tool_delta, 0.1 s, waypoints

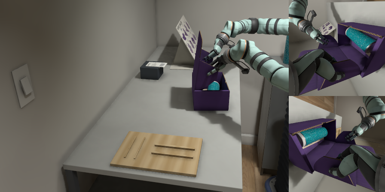R 280 487 1450, -73 67 12, -16 0 -99, 7, tips 12 20 104, 17 36 103, 3 42 105. L 259 487 1270, -74 67 4, -5 0 -100, 7, tips 12 -19 104, 17 -37 104, 4 -41 104. Base. Camera 666, -2 42 91, 100 5 0

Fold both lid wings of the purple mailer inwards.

R509498508496485496502t501508501i500517502m500509500 L510501508505486503503t501492501i500484502m500489501 B500500500
